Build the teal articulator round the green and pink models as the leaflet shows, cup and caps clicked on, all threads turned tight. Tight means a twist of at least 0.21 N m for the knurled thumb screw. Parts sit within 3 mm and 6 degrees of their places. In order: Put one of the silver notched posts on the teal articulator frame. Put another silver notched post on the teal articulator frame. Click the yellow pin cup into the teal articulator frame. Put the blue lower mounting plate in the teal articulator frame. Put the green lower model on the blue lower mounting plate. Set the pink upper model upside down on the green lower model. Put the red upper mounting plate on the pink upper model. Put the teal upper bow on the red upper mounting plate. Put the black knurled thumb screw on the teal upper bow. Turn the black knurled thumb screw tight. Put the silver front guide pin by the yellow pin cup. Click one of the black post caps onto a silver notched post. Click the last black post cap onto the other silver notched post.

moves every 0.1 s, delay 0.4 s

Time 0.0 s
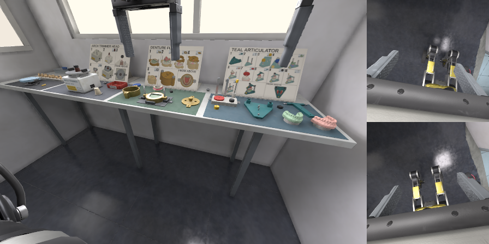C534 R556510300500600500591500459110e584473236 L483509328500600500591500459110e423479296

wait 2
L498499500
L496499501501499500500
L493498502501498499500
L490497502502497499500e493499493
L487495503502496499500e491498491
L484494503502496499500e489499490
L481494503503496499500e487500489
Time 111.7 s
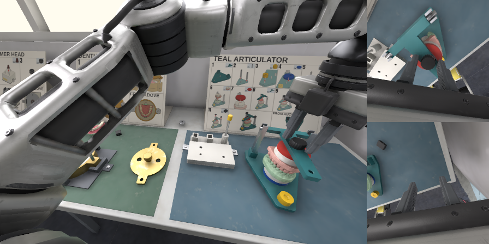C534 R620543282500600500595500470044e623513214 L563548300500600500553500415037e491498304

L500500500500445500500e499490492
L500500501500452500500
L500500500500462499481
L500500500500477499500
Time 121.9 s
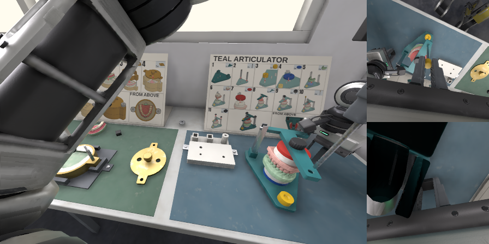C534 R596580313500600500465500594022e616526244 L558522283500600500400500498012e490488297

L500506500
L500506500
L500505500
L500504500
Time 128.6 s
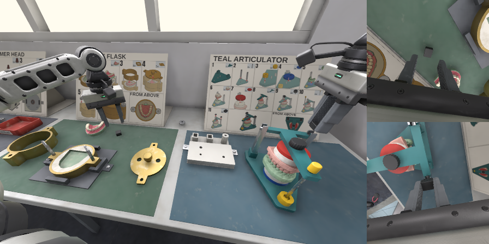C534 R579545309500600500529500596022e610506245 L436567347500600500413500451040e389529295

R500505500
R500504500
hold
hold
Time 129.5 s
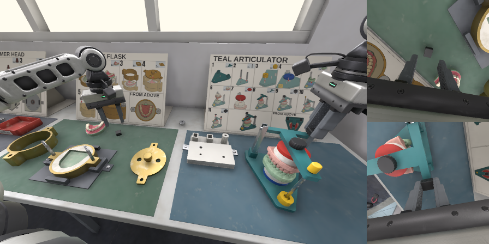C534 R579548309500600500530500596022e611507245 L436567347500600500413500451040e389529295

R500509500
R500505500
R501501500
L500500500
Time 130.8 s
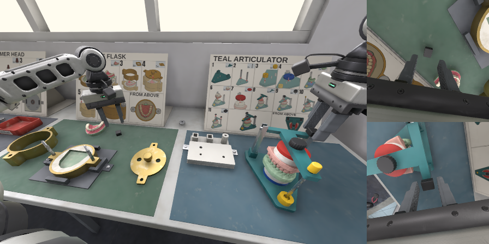C534 R579549309500600500530500596036e611508245 L436567347500600500413500451040e389529295

R499479500 L500519500500502499500
R499478500e494488500 L500523499
R500484500 L500521499
L500517500
L500511500
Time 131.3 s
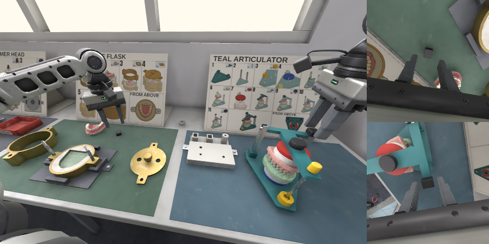C534 R579545309500600500530500596036e609506246 L436571347500600500412500452040e388530294

R500500500 L500505500
hold
hold
L500500500500500500460
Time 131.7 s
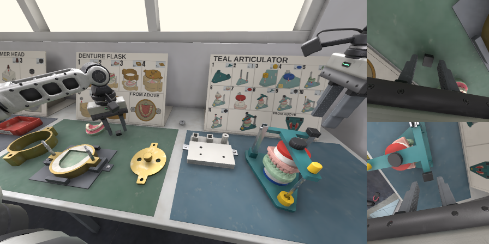C534 R579539309500600500530500596036e608503246 L436579347501600500412501452040e388531293

hold
hold
hold
hold
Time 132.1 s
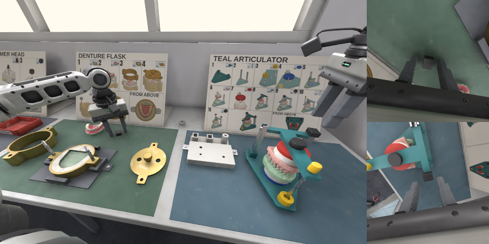C534 R579539309500600500530500596036e608503246 L436580347501600500412501452039e388531293

hold
R511500495 L504486499500501500500
R523500490 L511473498500502500500
R534500486 L530471493500506500500e512487515
R537501484 L547477488500509501500e519482523
R531501486 L556480486500511501500e524482527
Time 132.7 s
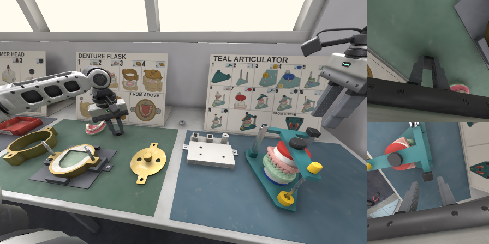C534 R580539309500600500529500596036e609504245 L436579347501600500412501452018e388531294

R520500491 L558482485499511500500e529481528
R509499496 L558484485499511499500e533479527
L558483486500511499500
R501500500 L558482486500511499500
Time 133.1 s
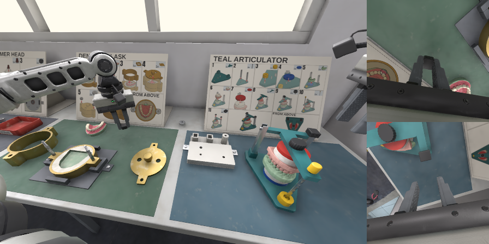C534 R594540303500600500530500596036e615506236 L451568343500600501408500462018e396524303

L559483485500511499500
L559483485500511500500
L558483485500512500500e552481515
L558483486500512499500e552481510
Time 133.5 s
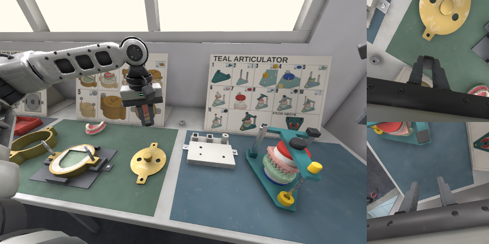C534 R598539301500600500530500596036e616507235 L477560337500600500403500478018e412515314

L558483486500511499500e554484506
L558483486500511499500e556486502
L558483485500511499500e557487497
L558482485500511500500e558490492
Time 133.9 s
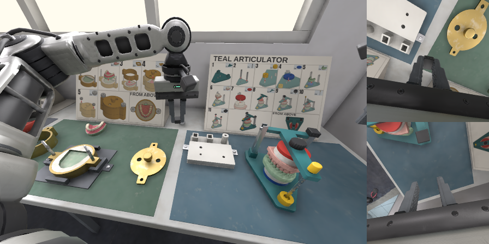C534 R598539301500600500530500596036e616507235 L502553330499600500400499495018e435507321

L558483485500511500500e559492487
L556484486501511499500e556493482
L550486488501510499500e551495479
L537495492501507499500
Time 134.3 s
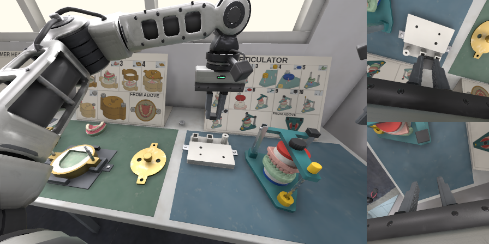C534 R598539301500600500530500596036e616507235 L528545324500600500401500512018e460502320

L523505495500504499500
L510506499500502499500
hold
hold
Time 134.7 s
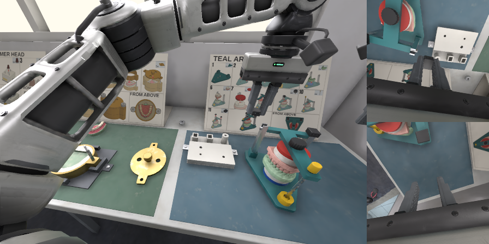C534 R598539301500600500530500596036e616507235 L550539317500600500404500527018e482500312

hold
L500502500
L500504500
L499505500
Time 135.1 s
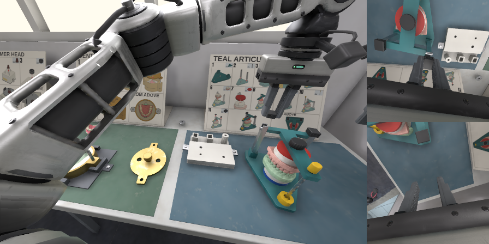C534 R598539301500600500530500596036e616507235 L555540317501600500404501530018e484501311

L499505500
L500505500
L500505500500500501500
L500505500
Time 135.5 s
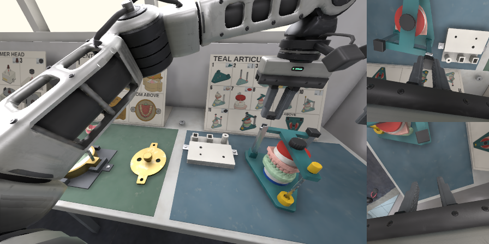C534 R598539301500600500530500596036e616507235 L555542317501600500404501530018e484502312

L500506500
L500506500
L499505500
L499505500
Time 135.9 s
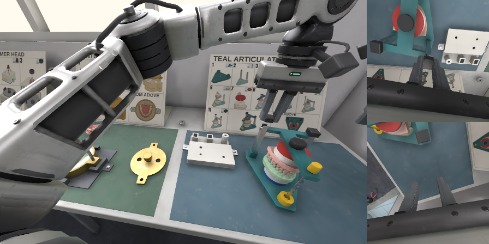C534 R598539301500600500530500596036e616507235 L554544317500600500404500530018e484503312

L500505500
L500505500
L500505500
L500504500
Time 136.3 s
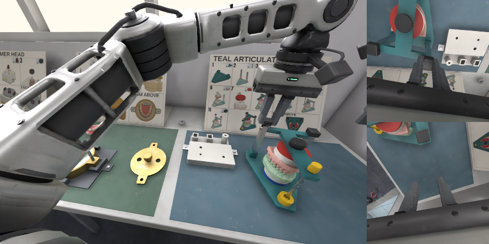C534 R598539301500600500530500596036e616507235 L554546317500600500404500530018e483504313

L500502500501500500500
hold
hold
L500504500
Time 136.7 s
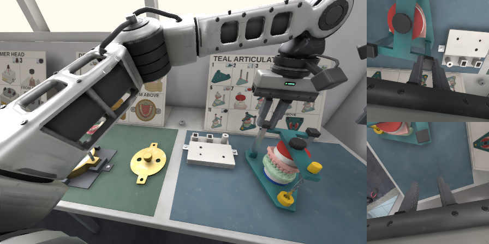C534 R598539301500600500530500596036e616507235 L554548317500600500404500530018e483505313

L500507500
L500509500
L500511501
hold
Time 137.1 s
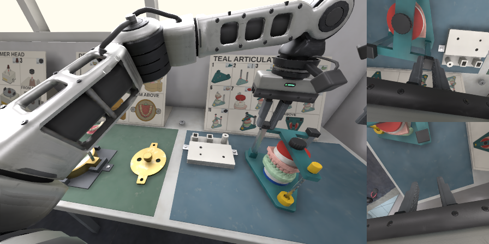C534 R598539301500600500530500596036e616507235 L554548317500600501404500529018e483505314

hold
L500506500
L500502500e501497498
L500501500
hold
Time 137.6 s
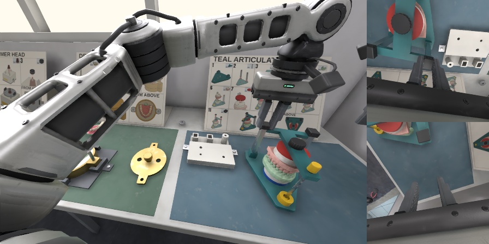C534 R598539301500600500530500596036e616507235 L554549317501600501404500529018e483505314

hold
hold
L500501501500500500514
hold
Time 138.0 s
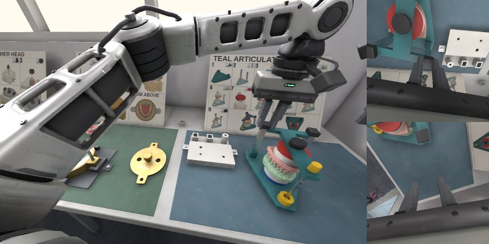C534 R598539301500600500530500596036e616507235 L554549317500600501404500529018e483504313

L500500500
hold
R500495500 L500491499
R500486500e496490500 L500477500
R499477500e492481499 L500463500
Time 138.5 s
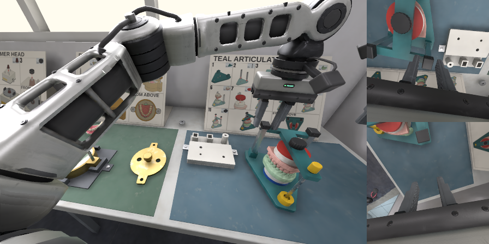C534 R598539301500600500530500596036e616507235 L554549317500600501404500529032e483505313

R499471499e488476498 L500453500
R500472500e487477499 L500455500
R500478500e490483499 L500465499499500500500
R500487500e494490500 L500479500
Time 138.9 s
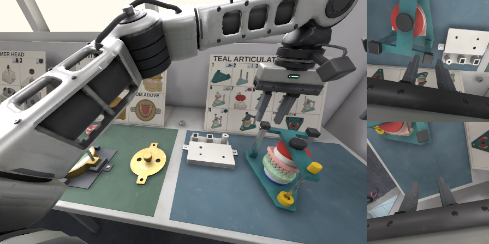C534 R598534301500600500529500596036e614503235 L554540317500600501404500529032e484501311

hold
hold
hold
L500500500
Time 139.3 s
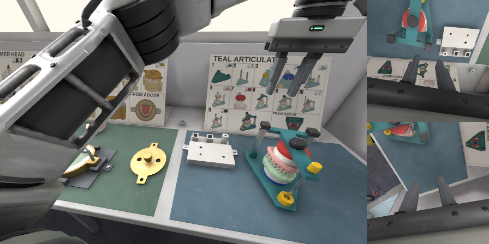C534 R598524301500600500530500596036e610495235 L554524317500600500404500529032e488495305

hold
hold
hold
hold
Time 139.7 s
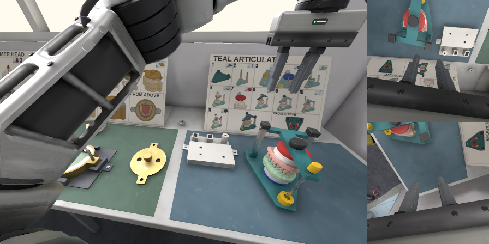C534 R598524301500600500530500596036e610495235 L554524317500600500404500529032e488495305

hold
hold
hold
hold
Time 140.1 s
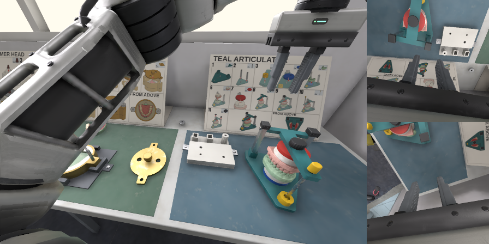C534 R598524301500600500530500596036e610495235 L554524317500600500404500529032e488495304

done
